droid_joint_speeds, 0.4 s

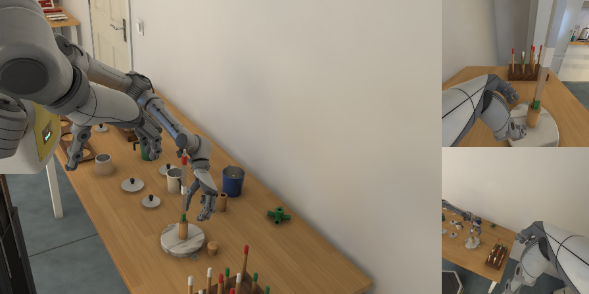R joints 66 133 -41 113 150 -74 -8, 363 -464 689, -11 24 -96, 90 43 0, 104, tips 9 -10 133, 25 112 135, 7 113 135, -11 113 131. L joints 36 47 -62 100 91 -36 0, 521 91 102, -40 -41 -82, -69 72 -3, 56, tips 13 -14 134, 26 -87 135, 7 -87 135, -11 -44 71. Torso joints 900. Base. Camera 471 -1054 1059, 9 85 -52, 100 -7 6

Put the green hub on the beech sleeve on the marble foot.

[0.00, 0.00, 0.00, 0.00, 0.00, 0.00, 0.00, 0.00, 0.000, 0.000, 0.000, 0.000, 0.000, 0.000, 0.000, 0.000, 0.000, 0.000, 0.000, 0.000, 0.02, -0.13, 0.13, -0.25, -0.27, 0.06, 0.30, 0.45, 0.000, 0.000, 0.000, 0.000, 0.000, 0.000, 0.000, 0.000, 0.000, 0.000, 0.000, 0.000, 0.001, 0.000, 0.000, 0.000]
